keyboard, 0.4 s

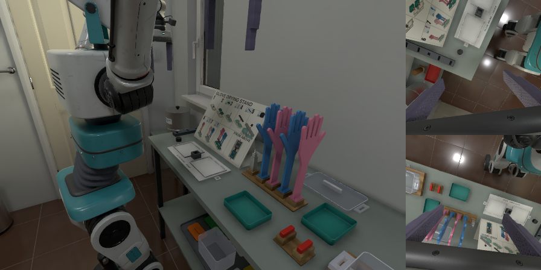R 64 -7 574, 0 100 0, -65 0 76, 128. L -196 99 1024, 0 100 0, -45 0 -89, 128. Base. Camera 497, 1 39 92, 100 -2 0

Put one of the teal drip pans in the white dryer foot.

R> d25 s19 i4 e11
